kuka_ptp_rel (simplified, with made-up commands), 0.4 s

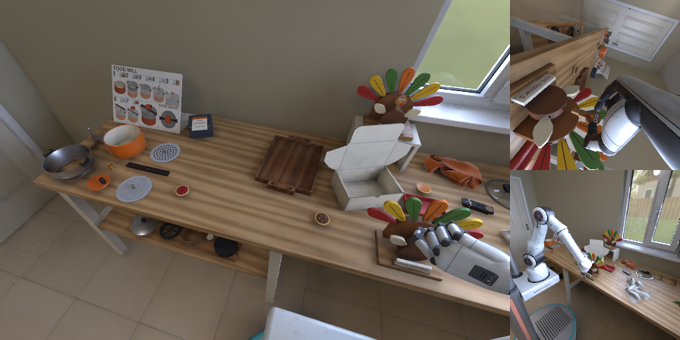R joints 62 20 127 -79 -103 -13, 476 -215 1008, 94 7 -34, -7 100 2, 18, tips 24 38 155, 24 91 157, 9 64 88, -14 61 79, -31 60 72. Torso joints 532. Base. Camera 18 177 1600, 66 19 -72, 28 -96 0

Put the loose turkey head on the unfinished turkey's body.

PTP_REL {A1 -0.42, A2 2.88, A3 -0.97, A4 -0.81, A5 1.34, A6 -2.15}
GRIP(3.2)
